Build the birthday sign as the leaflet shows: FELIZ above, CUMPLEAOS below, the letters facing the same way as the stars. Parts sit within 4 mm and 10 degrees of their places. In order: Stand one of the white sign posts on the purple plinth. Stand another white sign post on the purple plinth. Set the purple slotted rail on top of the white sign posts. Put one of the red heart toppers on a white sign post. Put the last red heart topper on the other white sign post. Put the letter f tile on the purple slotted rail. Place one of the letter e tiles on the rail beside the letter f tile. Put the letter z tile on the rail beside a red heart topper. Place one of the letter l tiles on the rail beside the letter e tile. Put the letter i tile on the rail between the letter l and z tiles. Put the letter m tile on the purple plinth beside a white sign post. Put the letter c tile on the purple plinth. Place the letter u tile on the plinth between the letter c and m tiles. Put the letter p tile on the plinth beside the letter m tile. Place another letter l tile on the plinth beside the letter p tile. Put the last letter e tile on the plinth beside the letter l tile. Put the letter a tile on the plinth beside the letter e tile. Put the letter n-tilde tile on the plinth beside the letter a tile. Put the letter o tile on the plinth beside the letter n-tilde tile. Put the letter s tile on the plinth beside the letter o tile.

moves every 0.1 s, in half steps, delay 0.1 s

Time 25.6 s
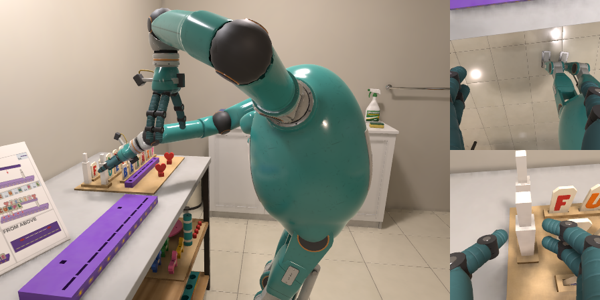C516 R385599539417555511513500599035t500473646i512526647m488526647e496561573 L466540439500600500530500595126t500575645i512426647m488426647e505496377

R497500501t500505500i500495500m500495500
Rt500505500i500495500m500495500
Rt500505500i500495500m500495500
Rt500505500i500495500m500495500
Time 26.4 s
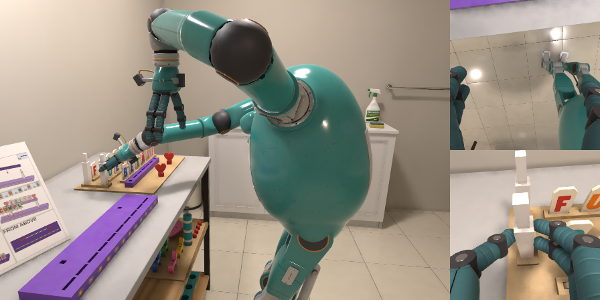C516 R384599539417555511513500599017t500482646i512516647m488516647e496561572 L466540439500600500530500595126t500575645i512426647m488426647e505496377

R500492500t500512495i500493497m500493497
R500486500i500492497m500492497
R500484500t500511496i500491497m500491497
R500480500
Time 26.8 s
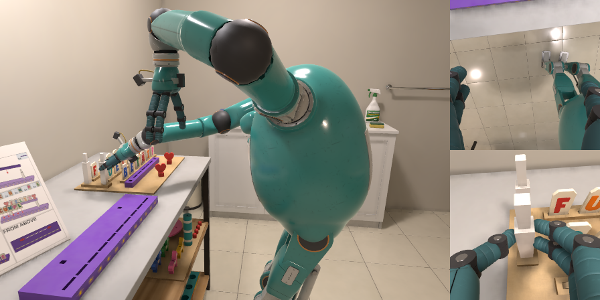C516 R384597539417555511513500599015t500484645i512516647m488516647e495560573 L466540439500600500530500595126t500575645i512426647m488426647e505496377

R500476500500498500500
R500472500500496500500
R504470500500490500500
R513472502500482500500e506492546
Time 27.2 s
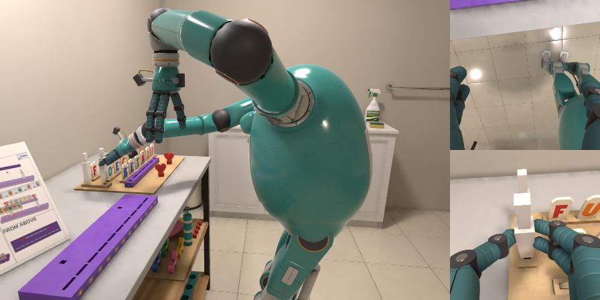C516 R384591539417555509511500599015t500484645i512516647m488516647e495559576 L466540439500600500530500595126t500575645i512426647m488426647e505496377

R521476504500474500500e511494562
R527478505500470500500e517496567
R529480504500468500500e521494565
R531480505500468500500
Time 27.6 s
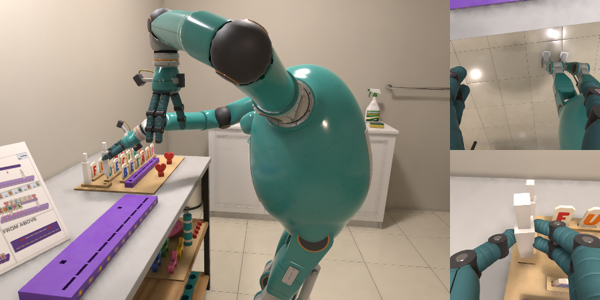C516 R389586539417555493491500600015t500484645i512516647m488516647e499558590 L466540439501600500530500595126t500575645i512426647m488426647e505496377

R531482505500470500500
R528484503500472500500
R521486502498476499500
R513492502498486499500
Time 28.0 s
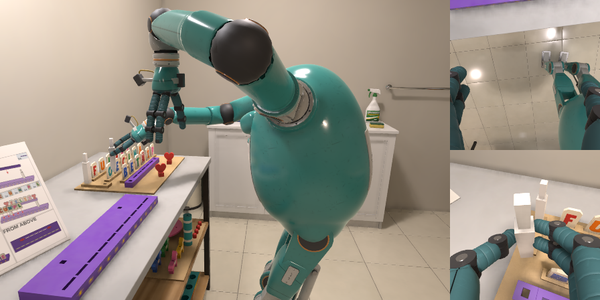C516 R396582540420555475470499595015t500484645i512516647m488516647e502555600 L466540439501600500530500595126t500575645i512426647m488426647e505496377

hold
hold
hold
R500500500 B500501503
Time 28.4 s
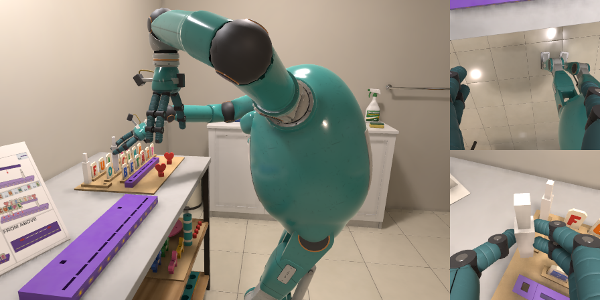C516 R397582540421555472467500594015t500484645i512516647m488516647e503555601 L466540439501600500530500595126t500575645i512426647m488426647e505496377

B499505512
B499510525
B498514539
B497519550
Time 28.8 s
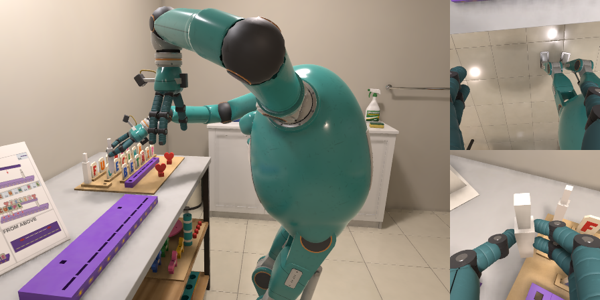C516 R394582525423555466460500592015t500484645i512516647m488516647e496555593 L470540430500600500524500597126t500575645i512426647m488426647e514496370

B496522560
B495525567
B494527573
B494528575
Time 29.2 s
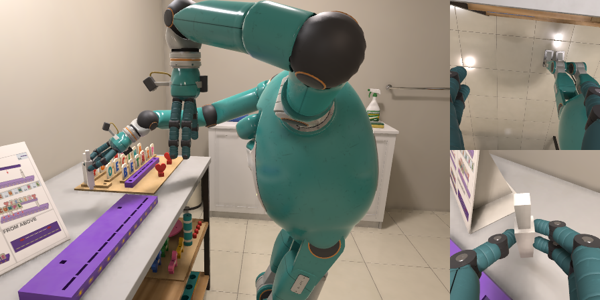C516 R392582482431555452443500582015t500484645i512516647m488516647e478555569 L485540403500600500504500600126t500575645i512426647m488426647e540496354

B495528574
B495527572
B495524567
B496522560
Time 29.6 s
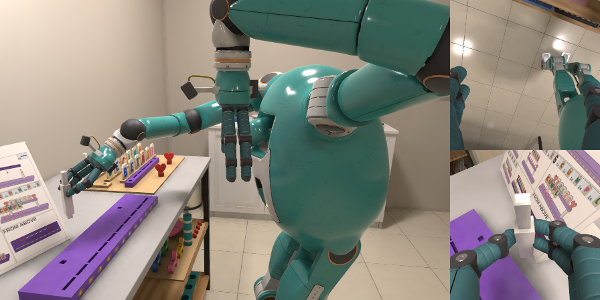C516 R401582430445555437425500566015t500484645i512516647m488516647e465555538 L511540376500600500480500598126t500575645i512426647m488426647e572496342

B497518550
B498514539
B498510526
B499505513
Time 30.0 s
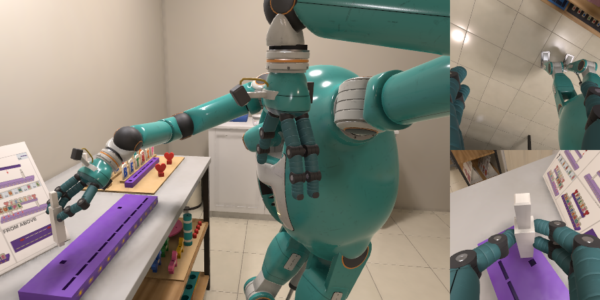C516 R409582409451555432419500558015t500484645i512516647m488516647e461555520 L523540366500600500470500596126t500575645i512426647m488426647e591496338

hold
hold
hold
hold
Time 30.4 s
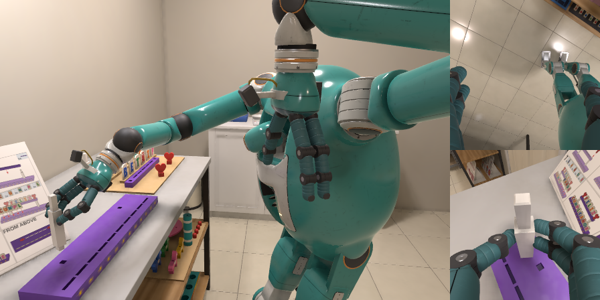C516 R409582409452555432418500558015t500484645i512516647m488516647e461555519 L523540366501600500470500595126t500575645i512426647m488426647e592496338

hold
hold
hold
R493502508500486500500
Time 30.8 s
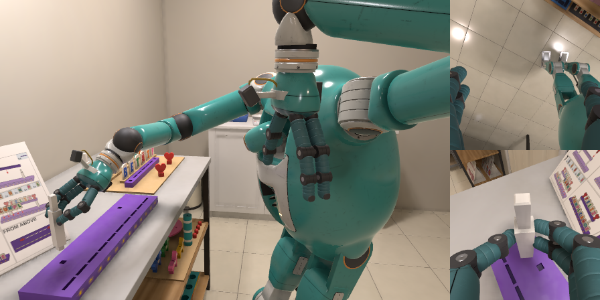C516 R409582408452555432418500558015t500484645i512516647m488516647e461555519 L524540366500600500470500595126t500575645i512426647m488426647e592496338

R485504515500470500500
R480506517500464500500
R482508517500464500500
R483512516499464498500
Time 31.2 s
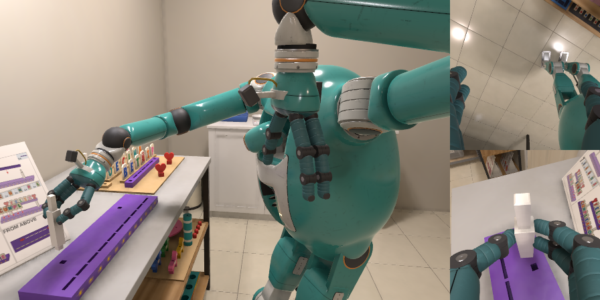C516 R406584412469555423407500537015t500484645i512516647m488516647e458549523 L524540366500600500470500595126t500575645i512426647m488426647e592496338

R488516511499466498500
R496522505498470501500
R499526503498476501500
R502530499500486500500
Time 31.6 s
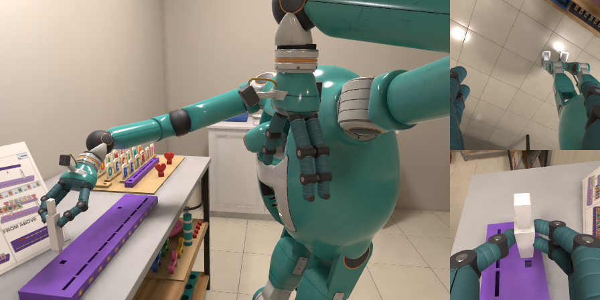C516 R404588413486554417401500517015t500484645i512516647m488516647e460553520 L524540366500600500470500595126t500575645i512426647m488426647e592496338

R502530499
R500518500
R500506500
hold
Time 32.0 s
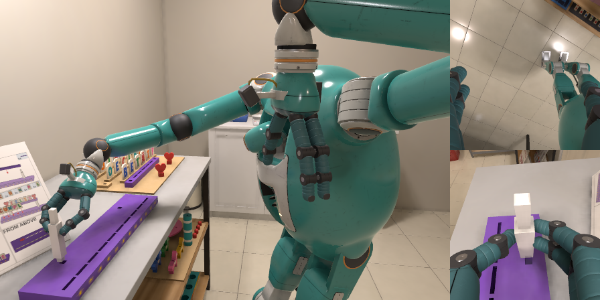C516 R404592413488555417401500515015t500484645i512516647m488516647e461555518 L524540366500600500470500595126t500575645i512426647m488426647e592496338

hold
R499506507501502502500e497496511
R499510514503504501500
R498510513
R498508505
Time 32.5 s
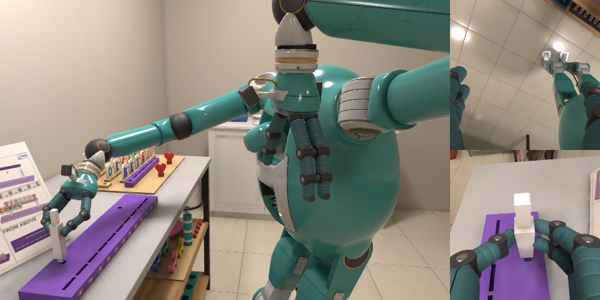C516 R404594415486556418401500517015t500484645i512516647m488516647e460554520 L524540366500600500470500595126t500575645i512426647m488426647e592496338

R500508500
R502508499
R500510500
R500514500
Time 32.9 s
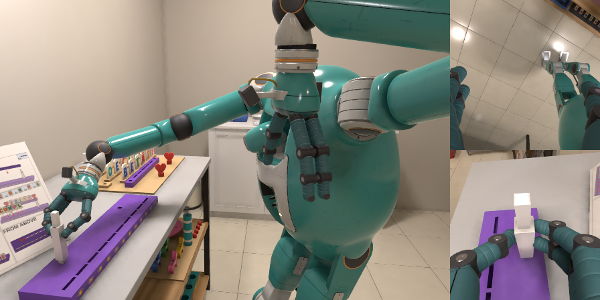C516 R404595415486556418401500517015t500484645i512516647m488516647e461555520 L524540366500600500470500595126t500575645i512426647m488426647e592496338

R500514500
R500512500
R500506500
hold
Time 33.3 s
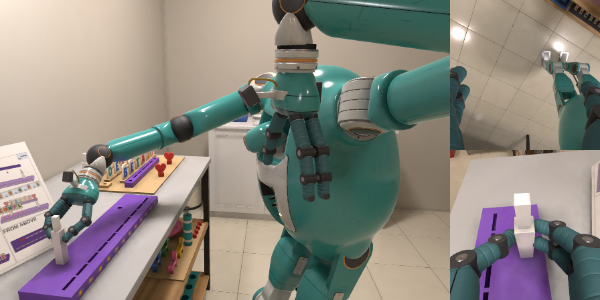C516 R404598415486555418401500517015t500484645i512516647m488516647e461557519 L524540366500600500470500595126t500575645i512426647m488426647e592496338

hold
Rt500508497i500493497m500493497
R500502500t500503499i500498499m500497499
Rt500499500i500501500m500501500
Rt500498500i500502500m500502500
R500500500t500497500i500503500m500504500
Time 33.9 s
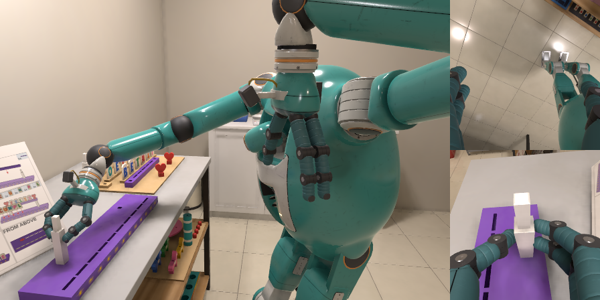C516 R404598415486555418401500517018t500482646i512517647m488517647e461557519 L524540366501600500470500595126t500575645i512426647m488426647e592496338

R501496502t500496500i500504500m500504500
R503486514t500490500i500510500m500510500
R503480532500502500500
R500476559500512500500
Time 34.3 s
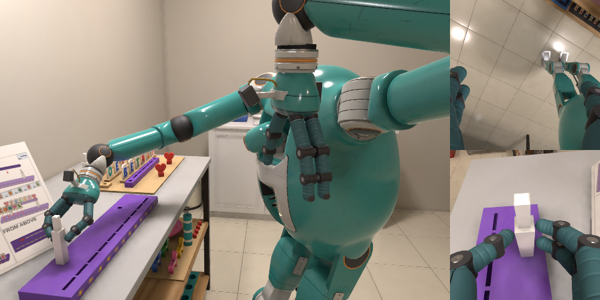C516 R405595419485556418402500517035t500473646i512525647m488526647e461556524 L524540366500600500470500595126t500575645i512426647m488426647e592496338

R496476579500522500500
R491482593501530502500
R487490600500536500500e510468601
R485496603500538500500
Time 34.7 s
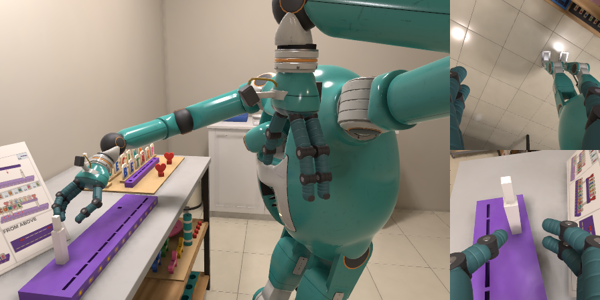C516 R403592435471556422406499534040t500471646i512528647m488528647e462551545 L524540366500600500470500595126t500575645i512426647m488426647e592496338

R483496604498538501500
R482498602497538499500
R480496603499540498500
R480496603500540500500
